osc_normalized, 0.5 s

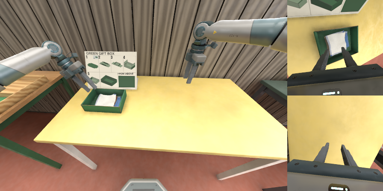R 666 -279 181, 0 0 -100, -100 0 0, 49. L 635 339 130, -3 -44 -90, -6 -90 44, 51. Base. Head 0 41. Camera 140 1 509, 75 0 -66, 0 -100 0

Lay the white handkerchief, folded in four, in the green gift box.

[0.000, 0.000, 0.000, 0.000, 0.000, 0.000, 0.24, -0.006, -0.051, 0.191, 0.284, -0.022, 0.002, 0.03, 0.000, 0.000, 0.000, 0.000, 0.000]
